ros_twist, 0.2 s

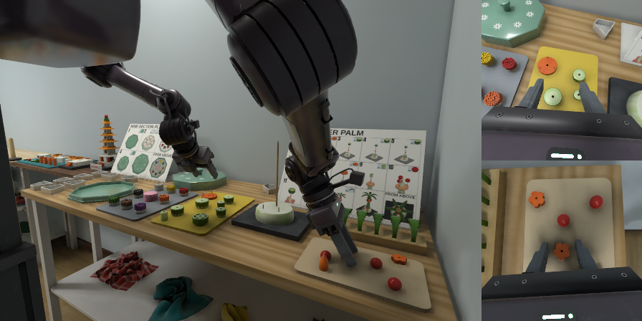R 303 -490 803, -3 -50 -86, -100 5 0, 44. L 457 -47 905, 71 1 -71, 1 -100 0, 61. Base. Camera -249 -471 1095, 91 38 -18, 39 -92 0

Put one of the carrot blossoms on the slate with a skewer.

right_twist: {linear: {x: 0.002, y: 0.000, z: -0.001}, angular: {x: 0.00, y: 0.00, z: 0.00}}
right_gripper: {position: 0.025}
left_twist: {linear: {x: 0.000, y: 0.000, z: 0.000}, angular: {x: 0.00, y: 0.00, z: 0.00}}
left_gripper: {position: 0.061}
cmd_vel: {linear: {x: 0.000, y: 0.000}, angular: {z: 0.00}}
